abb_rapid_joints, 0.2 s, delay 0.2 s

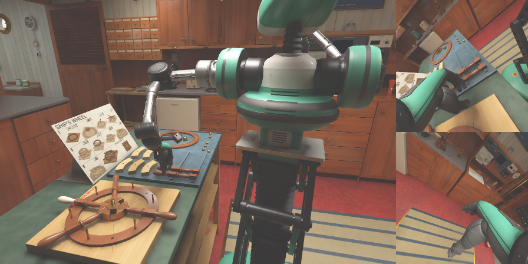R joints 91 0 -47 62 36 -101 41, 596 14 471, 0 0 -100, 100 0 0, 96, tips 15 -12 123, 21 106 124, 4 106 125, -13 107 122, -28 104 102. L joints 110 91 98 115 92 102 -16, -184 404 111, 1 1 -100, -98 -20 -1, 26, tips 15 -26 125, 24 -67 126, 6 -67 125, -10 -40 66, -21 -40 59. Torso joints 376. Base. Camera -876 -70 558, 85 40 -34, 42 -91 -2
T_ROB_R: MoveAbsJ [90.9,0.2,-46.7,61.6,36.3,-101.2,40.6], vmax, fine, tool0;
T_ROB_R: g_MoveTo 96.0;
T_ROB_R: Set_thumb [14.9,-12.0,123.1];
T_ROB_R: Set_index [21.1,105.6,124.2];
T_ROB_R: Set_middle [3.9,106.3,125.3];
T_ROB_R: Set_ring [-12.6,106.7,121.6];
T_ROB_R: Set_little [-28.2,104.4,102.2];
T_ROB_L: MoveAbsJ [110.4,91.2,97.7,114.7,92.3,102.0,-15.8], vmax, fine, tool0;
T_ROB_L: g_MoveTo 26.0;
T_ROB_L: Set_thumb [14.8,-26.1,124.8];
T_ROB_L: Set_index [23.6,-67.2,125.6];
T_ROB_L: Set_middle [5.8,-67.0,125.2];
T_ROB_L: Set_ring [-9.8,-39.9,65.9];
T_ROB_L: Set_little [-21.1,-39.6,59.4];
Set_torso [375.6];
Set_base [0.0,0.0,0.0];

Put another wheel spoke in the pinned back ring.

T_ROB_R: MoveAbsJ [90.9,0.2,-46.6,61.7,36.3,-101.2,40.7], vmax, fine, tool0;
T_ROB_L: MoveAbsJ [116.0,72.5,102.4,126.6,100.1,93.9,-9.7], vmax, fine, tool0;
T_ROB_L: g_MoveTo 26.2;
T_ROB_L: Set_thumb [14.1,-25.7,124.8];
T_ROB_L: Set_index [23.6,-67.6,125.6];
T_ROB_L: Set_middle [5.8,-67.1,125.1];
T_ROB_L: Set_ring [-9.8,-40.3,66.1];
T_ROB_L: Set_little [-20.9,-39.6,59.6];
